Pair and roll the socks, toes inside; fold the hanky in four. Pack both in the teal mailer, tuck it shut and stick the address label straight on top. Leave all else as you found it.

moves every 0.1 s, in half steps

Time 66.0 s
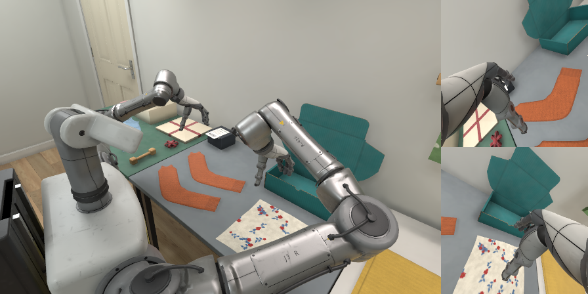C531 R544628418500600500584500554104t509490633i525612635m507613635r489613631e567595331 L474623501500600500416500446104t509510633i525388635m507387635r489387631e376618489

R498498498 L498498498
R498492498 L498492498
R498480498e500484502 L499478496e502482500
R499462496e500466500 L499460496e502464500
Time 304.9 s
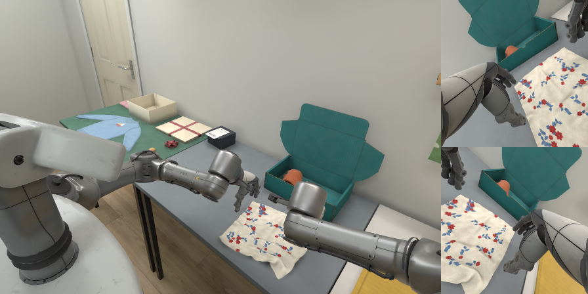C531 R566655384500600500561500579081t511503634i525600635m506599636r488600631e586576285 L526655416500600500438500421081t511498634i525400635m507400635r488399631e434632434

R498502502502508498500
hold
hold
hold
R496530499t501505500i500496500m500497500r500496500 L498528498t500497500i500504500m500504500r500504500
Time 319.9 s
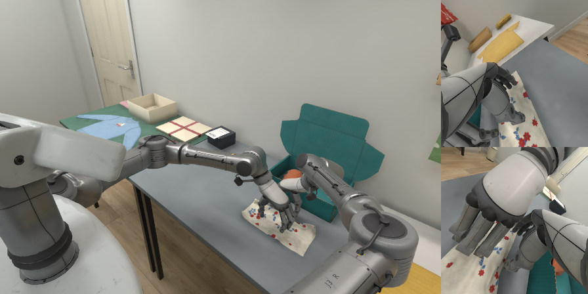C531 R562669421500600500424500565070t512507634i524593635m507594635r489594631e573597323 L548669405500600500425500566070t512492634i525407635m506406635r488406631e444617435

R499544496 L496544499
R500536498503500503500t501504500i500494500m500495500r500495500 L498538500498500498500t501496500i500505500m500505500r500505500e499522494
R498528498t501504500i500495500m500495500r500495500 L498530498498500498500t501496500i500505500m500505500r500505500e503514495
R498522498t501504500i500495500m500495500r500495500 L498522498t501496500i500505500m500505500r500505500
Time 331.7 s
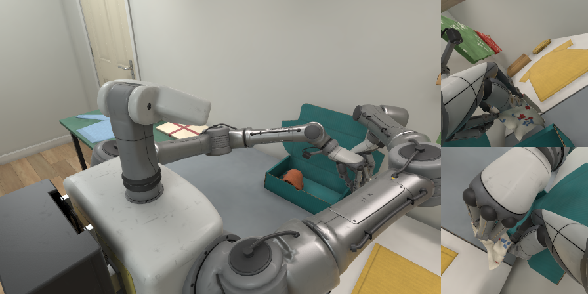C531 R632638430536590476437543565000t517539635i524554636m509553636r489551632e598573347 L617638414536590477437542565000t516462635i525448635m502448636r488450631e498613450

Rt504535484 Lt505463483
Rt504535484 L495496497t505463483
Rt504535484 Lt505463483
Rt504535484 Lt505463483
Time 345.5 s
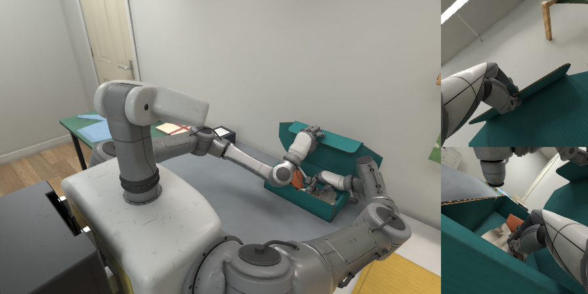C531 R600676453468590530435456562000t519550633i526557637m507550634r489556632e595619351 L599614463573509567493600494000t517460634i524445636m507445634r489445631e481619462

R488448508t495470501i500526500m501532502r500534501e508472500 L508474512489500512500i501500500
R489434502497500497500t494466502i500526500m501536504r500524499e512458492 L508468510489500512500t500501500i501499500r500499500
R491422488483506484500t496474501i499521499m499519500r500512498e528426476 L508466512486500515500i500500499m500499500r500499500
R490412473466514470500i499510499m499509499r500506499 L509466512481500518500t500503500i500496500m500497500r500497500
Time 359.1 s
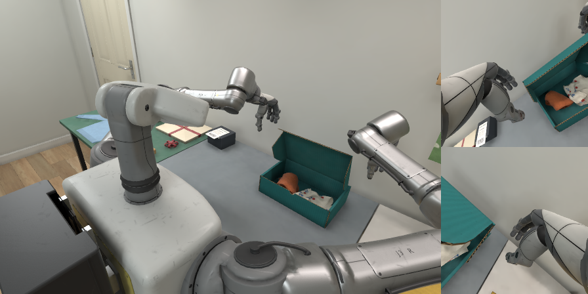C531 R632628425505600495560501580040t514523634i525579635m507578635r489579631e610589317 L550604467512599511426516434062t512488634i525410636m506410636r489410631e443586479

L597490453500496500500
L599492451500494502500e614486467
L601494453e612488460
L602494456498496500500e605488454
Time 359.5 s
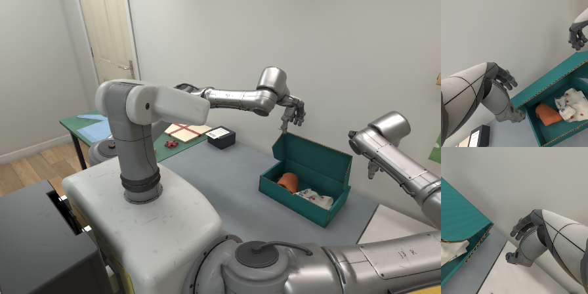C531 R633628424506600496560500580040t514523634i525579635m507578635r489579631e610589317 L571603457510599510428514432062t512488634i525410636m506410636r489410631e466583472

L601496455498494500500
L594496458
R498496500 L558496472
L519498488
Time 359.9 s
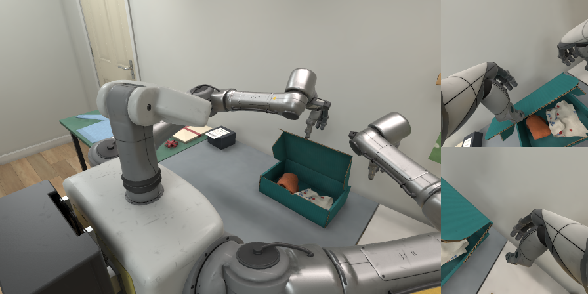C531 R633628424505600496560500580040t514523634i525579635m507578635r489579631e610589317 L587602450509599510430513430062t512488634i525410636m506410636r489410631e484581462

hold
L495500503
hold
hold
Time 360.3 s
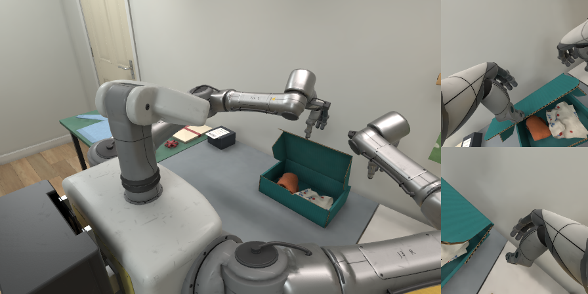C531 R633628424506600496560500580040t514523634i525579635m507578635r489579631e610589317 L587602450510599510430514430062t512488634i525410636m506410636r489410631e485581462

hold
R497496497 L494496499
R495494497
hold
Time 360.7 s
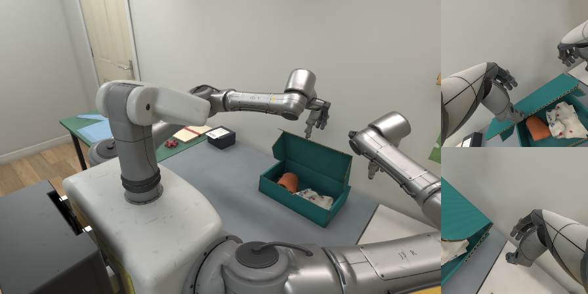C531 R633628424506600496560500580040t514523634i525579635m507578635r489579631e610589316 L587602450510599510430514430062t512488634i525410636m506410636r489410631e484581462

hold
hold
L506506508498498502500
L513514515495496505500
L511520513495498505500
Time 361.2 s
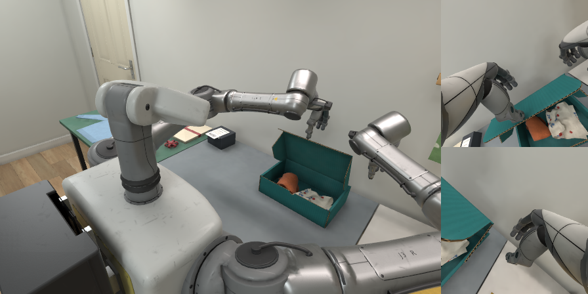C531 R632627424506600496560500580040t514523634i525579635m507578635r489579631e610589316 L588604452508599508430511429062t512488634i525410636m506410636r489410631e486582461

L505518505495498503500
L493516496
L486516491
L483516486t500500499
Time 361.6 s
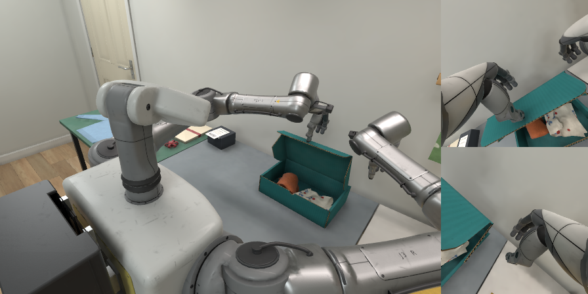C531 R633627424506600496560500580040t514523634i525579635m507578635r489579631e610589316 L589607452506600506431509428061t512488634i525410636m506410636r489410631e486584462

L483518484
R498498500 L483518486
L483518486
L483516486t500502500
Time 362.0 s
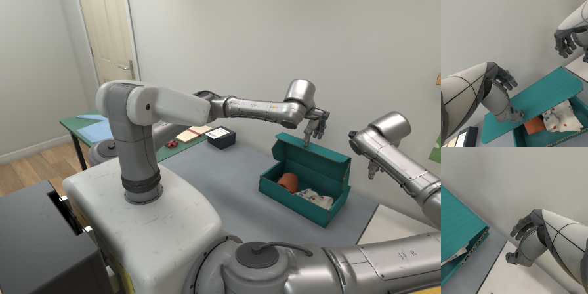C531 R633627424506600496560500580040t514523634i525579635m507578635r489579631e610589316 L586611449507600506431509428060t513486633i525410636m506410636r489410631e485587463

L483516486e495508505
L485518486t500503500e495504503
L484518488e495508503
L484520488e495518505
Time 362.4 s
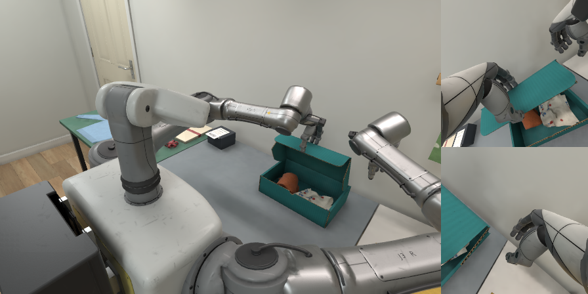C531 R632628424505600496560500580040t514523634i525579635m507578635r489579631e610590316 L583615446507600506431509428062t512488633i525410636m506409636r489410631e483588464

L484516488t500502501m500502500
L488516491
Lt500498501i500501500m500501500r500501500
L497512497t501491500i499505500m500504500r500503500
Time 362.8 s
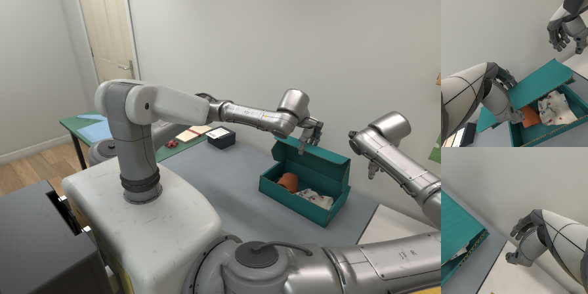C531 R633627424506600496560500580040t514523634i525579635m507578635r489579631e610589316 L581616444508599507431511428067t512489634i525407636m507405635r489410631e482589465

Lt501490499i499506500
Lt500493499
Lt500496499
Lt499498500
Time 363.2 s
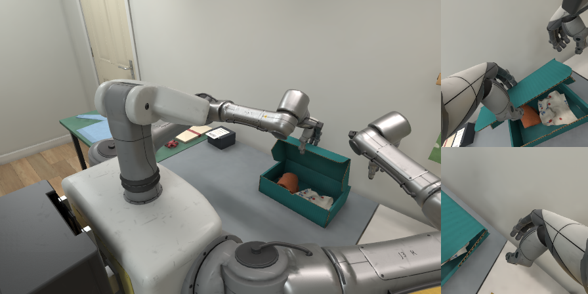C531 R633627424506600496560500580040t514523634i525579635m507578635r489579631e610589316 L581616444508599508431511428060t513482634i525407635m506405635r489412631e483589465

L494508499t499498500
L492488498t499498500
L490464498t499499500i500505500
L487442505i500504500m500504500r500501500
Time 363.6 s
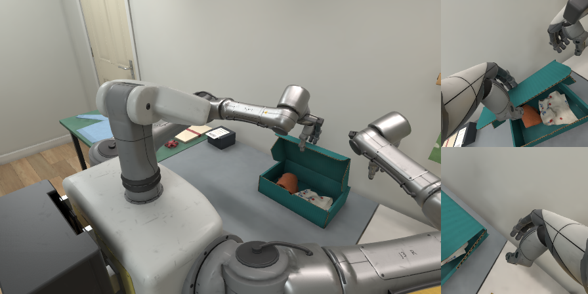C531 R633628424505600496560500580040t514523634i525579635m507578635r489579631e610589316 L580612444507600507431509428055t513481634i525412635m507409635r489413631e482588464

L483430512t499506500i500499500m500502500r500497500
L481426520t499507500
L480430524
L486456517
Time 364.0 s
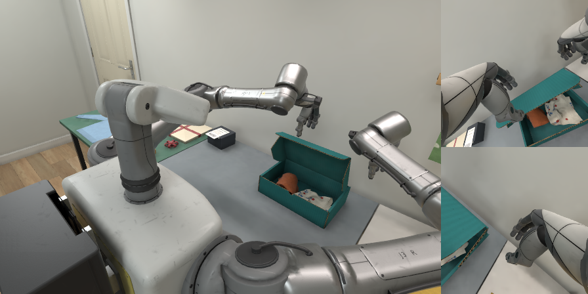C531 R633627424506600496560500580040t514523634i525579635m507578635r489579631e610589316 L577600448507600506431509428060t512487634i524411636m507410635r489410631e480580465

L492482508
hold
hold
R484498480502506500500t500499500i500501500m500501500r500501500 L461502520500494500500t500497500i500501500m500502500r500502500e469500518
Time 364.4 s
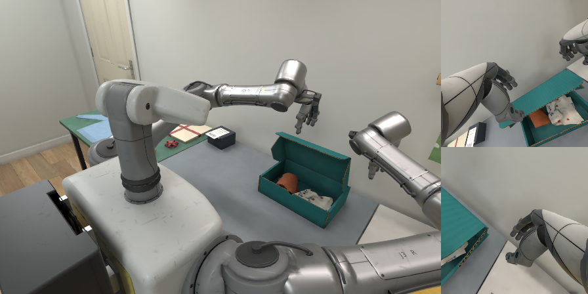C531 R632627424505600496560500580040t514523634i525579635m507578635r489579631e610589316 L577598449506600506431509428061t512488634i524411636m507410635r489410631e479579465

R470498462506510499500 L425506542502488500500t501494500i500505500m500505500r500505500
R462496452508512500500 L403508556502486500500
R462496452508512500500 L403510556500486500500t501495500i500505500m500505500r500505500
R464498453506512501500 L405512554500484500500t501496500i500505500m500505500r500505500
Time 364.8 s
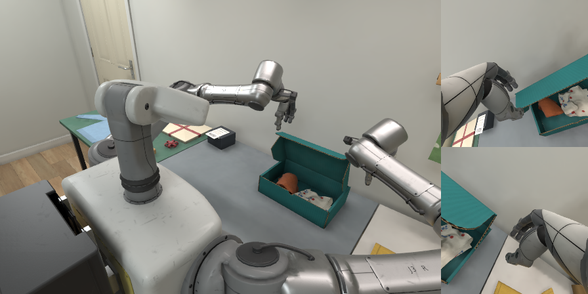C531 R626627414506600502567495574042t514522634i525580635m507579635r489580631e611590306 L558599460507599508438510422049t513482634i524416636m507416635r489416632e465581473

R465502455506514501500 L408514553500484500500i500505500m500505500r500505500
R462502459509520504500 L415520548498480498500t500501500i500501500m500501500e419504522
R458502460511528507500 L421534539497476495500t500495500i500503500m500501500e420494517
R453502463514542509500 L438558521490466490500t500500501i500501500m500501500e440512513
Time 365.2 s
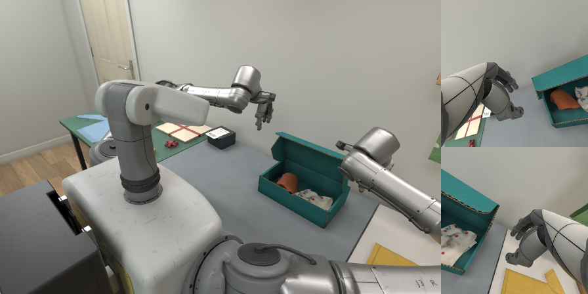C531 R618628406504600508579492561042t514522634i525580635m507579635r489580631e611591298 L542605469509599508452511413043t514479634i524420636m507419635r489420632e447582478

R453506465519554515500 L454582504486458482500t500498500m500501500
R453508471521560515500e500514508 L466596494483452478500m500501500e478548507
R454512477521560517500e502516519 L475596492483450476500e482544506
R458510488525556518500e502524527 L490580491482454471500e494550501
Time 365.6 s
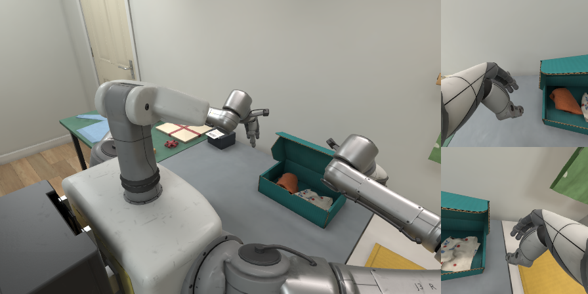C531 R608629401499597524597495523042t514522634i525580635m507579635r489580631e611594298 L536624468525597501485505401042t514478634i524421636m507420635r489420632e440590479

R463514502531552517500e502534527 L506564491481458465500e502562500
R473518520539544519500e500548525 L525546489483462457500e506538499
R482522535547538519500 L537534492484466453500e513570495
R488522544551536518500 L547524492485468451500e523596489
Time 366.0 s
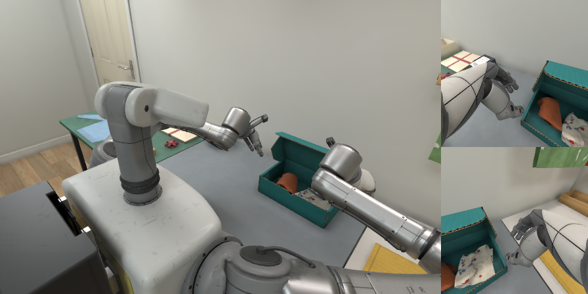C531 R603633407498585552599507492042t514522634i525580635m507579635r489580631e611603301 L543633466553585500511493401042t514478634i524421636m507420635r489420632e441601479

R489522547550534516500 L545524492484470453500e529604482
R493516531532522512500 L528514494491480469500
R495506511 L509504498
L500496498501498496500
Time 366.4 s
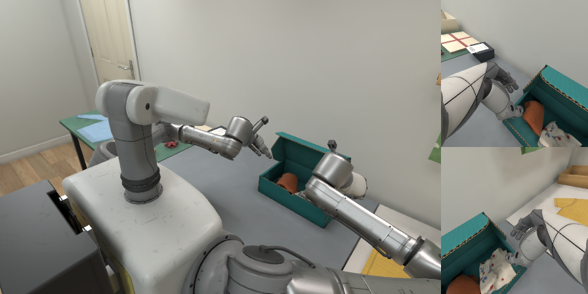C531 R603635413501574567597516481042t514522634i525580635m507579635r489580631e610612305 L549635466567574502521484403042t514478634i524421636m507420635r489420632e444615477

hold
L498498500
hold
hold
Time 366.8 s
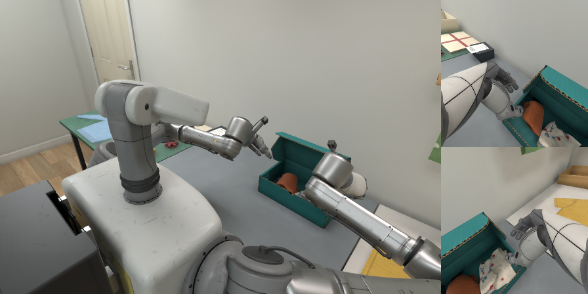C531 R603635413501574567597516482042t514522634i525580635m507579635r489580631e610612305 L549635466567574502521484403042t514478634i524421636m507420635r489420632e444615477

R508496512t500503500i500497500m500497500r500497500 L512496511t500497500i500504500m500503500r500504500
R519494525500502498500t501505500i500496500m500496500r500495500 L526494522500502500500t501496500i500505500m500505500r500505500
R523494532i500496500 L535494528t501496500i500505500m500505500r500505500
R523494534500502500500t501504500i500496500m500496500r500496500 L536494529500502500500t501496500i500505500m500505500r500505500
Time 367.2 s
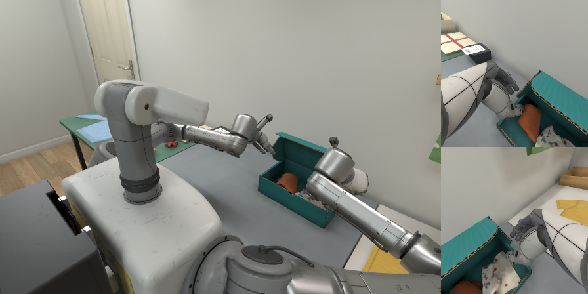C531 R607635418502574567597515481033t515526634i525576635m507576635r489576631e610613308 L555635470567574502520484403033t514475634i524426636m507425635r489425632e447615477

R523492532t500503500i500496500m500496500r500496500 L535494528t501497500i500505500m500505500r500505500
R520492527500502500500t500503500i500496500m500496500r500496500 L531492526500502498500t501497500i500505500m500505500r500505500e515488499
R513494515t500503500i500496500m500496500r500496500 L519494517t501497500i500506500m500505500r500506500e508490500
Rt501503500i500496500m500496500r500496500 Lt501496500i500506500m500505500r500506500e504500499
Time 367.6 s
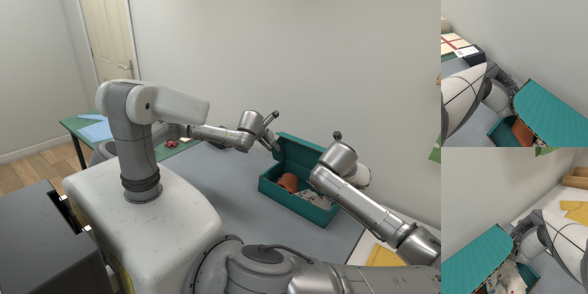C531 R611634423502574567597516480026t515529634i525572635m507571635r489572631e610612313 L561634475567574501519484403025t515472634i524431636m507430635r489430632e450613477

Rt501503500i500496500m500496500r500496500 Li500506500m500505500r500506500
Rt501503500i500495500m500496500r500496500 Lt501496500i500506500m500505500r500506500
R498498500t501503500i500495500m500496500r500496500 Lt501496501i500501500m500505500r500506500
Rt501503500i500498500m500496500r500496500 Lt501496500m500505500r500506500
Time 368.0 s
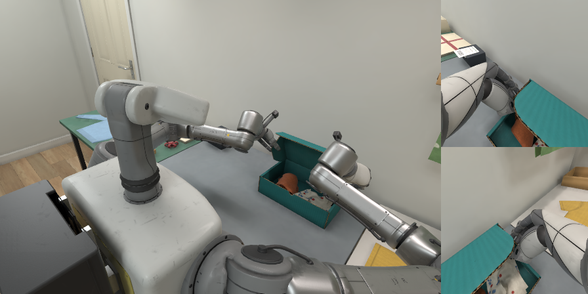C531 R611634423502574567597515479018t516532634i525567636m507566635r489567631e610612313 L560634475567574501519484403015t516467634i525436636m507436635r489438632e450613476

Rt501503501i500501500m500496501r500496500 Lt501496500m500505500r500506500
Rt501503501m500496501r500496500 Lt501494500m500505500r500505500
Rt501504500m500495500r500496500 Lm500505500
R498498502t501506500m500500499r500495500 L500498498t500498500m500500499
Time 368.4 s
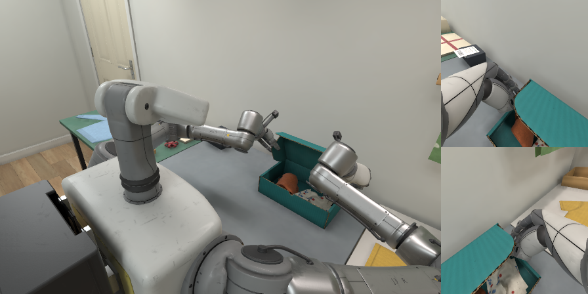C531 R611634423502574567597515479012t516537635i525568636m507562636r489561631e610612313 L560634475567574501519484403009t516463635i525435636m507440637r489445632e450613476

R498494510501500506500t501506500r500495500 L509494498494502501500t501493497i500506498m500503498
R496488518501500513500t501505500r500495500 L518490494487502501500t501486495i499510497m499506497
R493488523501500515500t501505500 L523490491484500500500t502481493i498513495m499509496
R489490522503502513500t500503499i499495499m500499500r500503500 L524490487486498497500t501483494
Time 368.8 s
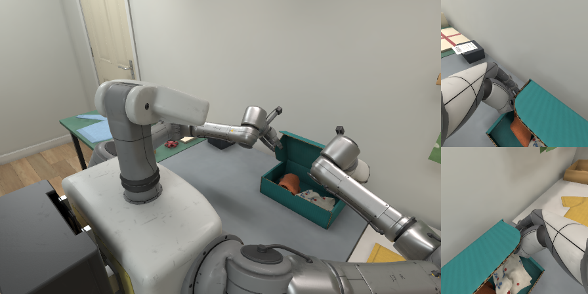C531 R610632427497574567595523479012t517541635i525574637m507564635r489556631e609612315 L564632474567574496520477405007t517460633i524436636m506438636r489445632e453613476

R484496523508502512500t501510496i499487497m500497499 L522492485487498493500t501484494
R480500524508502510500t502518492i499483495m499494497 L523496481488500489500t501485495
Rt502521492i499480495m499493497 L519498482t501485495m500510496
R485502513503496503500t502519493 Lt501484494
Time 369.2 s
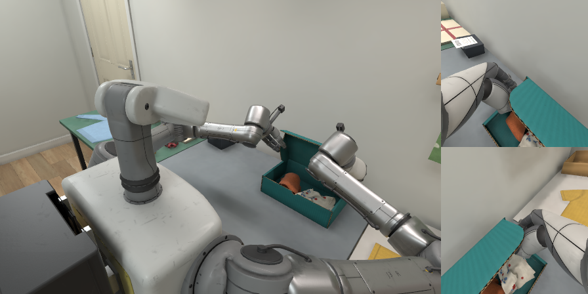C531 R609631429497572570593528475012t518544634i525578637m506566636r489560631e609613319 L566632473570572495523472407010t517459633i523430637m506436637r489445632e456614475

Rt502518493 Lt501484494
R488500508503492503500t501517493 Lt501484494
Rt501517493 Lt501485494
Rt501517493 Lt501485494
Rt501517493 Lt501485494
Rt501517493 Lt501485495
R488504508t501517493 L507502487497508495500t501485495
R480516499509490498500t501517493e500516484 L498514481502508490500t501485495
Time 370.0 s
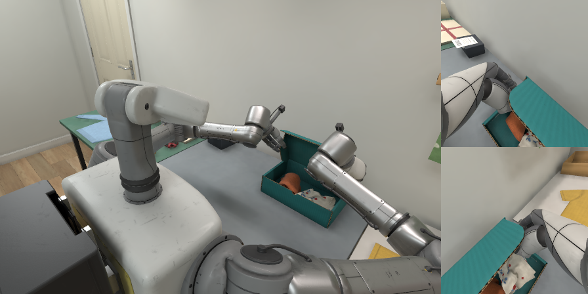C531 R609631430498572570593527475011t518545634i525578637m506566636r489560631e608613319 L566632473570572496523472407010t517459633i523430637m506436637r489445632e456614475

R472532489514488491500t501517493e500530465 L488530473508510483500t501485494
R465542484519488488500t501516493e495550460 L483540467513512480500t501484494
R466544486519488488500t501516493e488568464 L485544468512512482500t501484494e463564491
R468544487517488488500t501516493e481582467 L486546470512512484500t501484494e467578484
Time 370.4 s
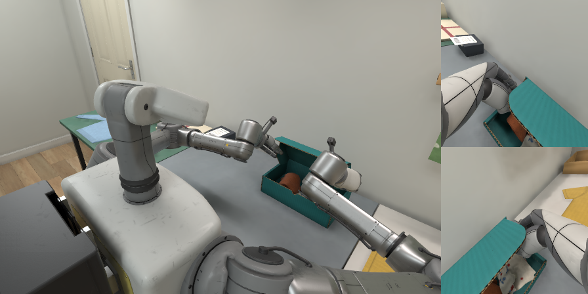C531 R605638426503564577596520479011t518545633i525579637m506566636r489560631e608621313 L563638469576564502519480404010t517459633i524429637m506436637r489445632e450623474

R472546487513488487500t501516493e475586467 L486548472511512486500t501484494e466588478
R474546488511486486500t501516493e473580467 L485548476511512488500t501484494e465582473
R478542487507486487500t501515494e477560466 L486546480512512491500t501484494e464562479
R484534490504488491500t501515494e486534470 L489538485510512494500t501484494
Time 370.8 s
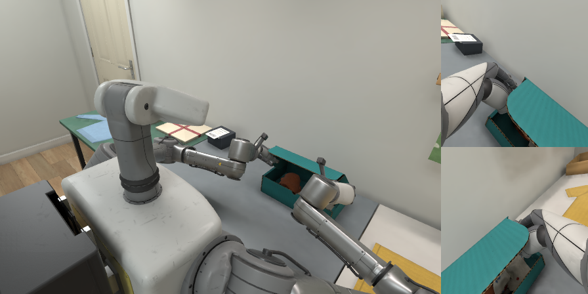C531 R602645423507558581598511483009t518546633i525578637m506565636r489560631e603637307 L559645466581559506515488402009t517459633i524430637m506437637r489445632e444638470

R489518493501490494500t501515494 L492524490504512499500t501484495m500510496
R498492502493490505500t501515494 L498498498494510507500t501485495
R503474507487492513500t501515494 L503478503487508513500t501485495
R501474506489494512500t501515494 L505478503487506511500t501484494
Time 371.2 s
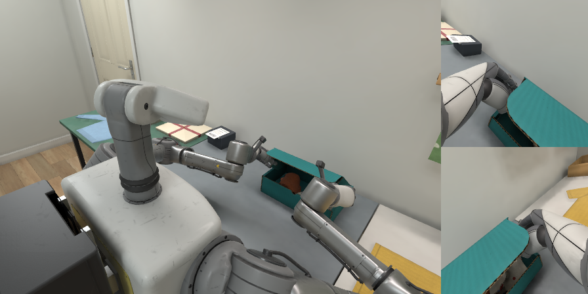C531 R602647421506560580598509485008t518546633i525577637m506564635r489560631e603635306 L558647466580560505512491401009t517459633i524430637m506437637r489445632e443637470

R495488503496494507500t501515494 Lt501484494
R494496501t501515494 Lt501484494
Rt501515494 Lt501484495
Rt501516493 Lt501485495
Rt501516493 L501500494t501484495
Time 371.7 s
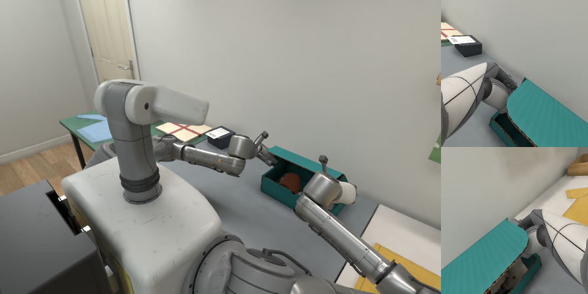C531 R602645421504563578598513485008t518546633i525577637m506564635r489560631e604634307 L558645467577563502513488402009t517459633i524430637m506437637r489445632e444635471

R496498501500494500500t501516493 Lt501488496i499514496m500507497
R498498498498492500500t501516493m501495498 L498500498t500496499i500505499m500503499
R501496494498490498500t501516494 L496500501t500501500i500499500m500499500
R504496493497490497500t501516494 L493500503r500499500
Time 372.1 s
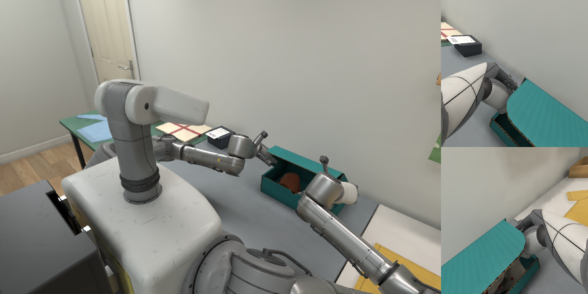C531 R603645421503564577599511487007t518546633i525574637m506564635r489560631e604633306 L558645467577563502512488401012t517461634i525429637m506436637r489445632e444635471

R506498491497490497500t501516494i498482495 L493500505i500499500m500499500r500498500
R506496491497490497500t501516493i499485495m500494498 L493500505t500500499i500499500m500499500
R504496491497490497500t501516494i499486496e507484479 L489500504t500502500i500497500m500497500r500496500
R501496494t502516494i499488497m500493498e506488485 L475498492t499508500i500495499m500491499r500492500
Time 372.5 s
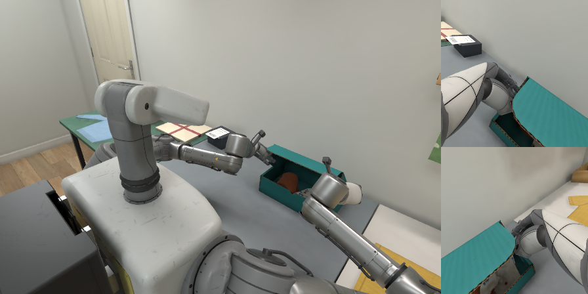C531 R605645419501567574599508491005t518546633i525570636m507564635r489560631e605630303 L556645468577563500511487401016t517462633i525427637m506434637r489442632e441635472

Rt501515494e504492491 L458496478t498514500i500493498m500487498r500489500
Rt502517493i499490497 L451494474t497518500i500492499m500486498r500487500
Rt502516493 L452492479500502502500t497518500r500484500e466492506
Rt501513494i499494498 L456486488503508513500t498513500i500498500m500496500r500487500
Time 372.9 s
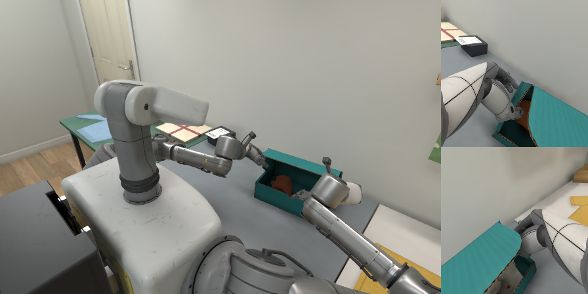C531 R604645419500567575599508492002t518547633i525567635m507563635r489560631e606629302 L547644463577564499510487401050t513485634i525418636m507419635r489425632e435635472

Rt501511495i499496499m499495498 L461480499510514527500r500491500
Rt501513495 L467476511516524545500
Rt502515494i500494499m499494498 L471472518520532558500t501496500
Rt501510496i500497499m500495498 L476468523522534565500t501493500e517390526
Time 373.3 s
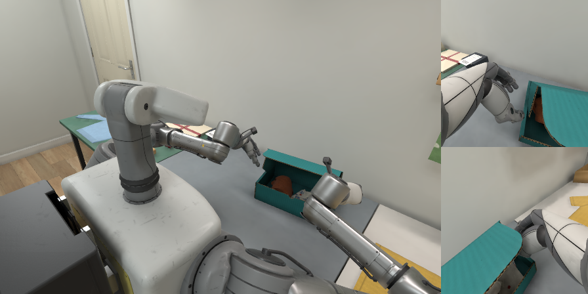C531 R605645419500567575599508492002t518548632i525567636m506564635r489560631e606629302 L539641465552586497494500400052t512487633i525419635m507419635r489419632e433621477

Rt501510496 L478466526524534565500t501492500
Rt501510496 L482462525524534565500
Rt501510496 L488458518521536562500t501496500
L498446508519538543500
